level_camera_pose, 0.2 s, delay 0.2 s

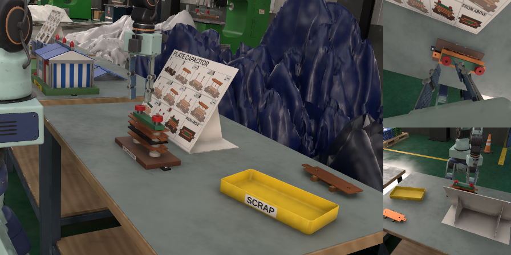R -130 285 1255, 0 100 0, 89 0 -45, 43. Base. Camera 457, 3 29 96, 100 -9 0
R468571564500600500589500455043 B500500500

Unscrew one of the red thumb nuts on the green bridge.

R469572565501600501580500440043
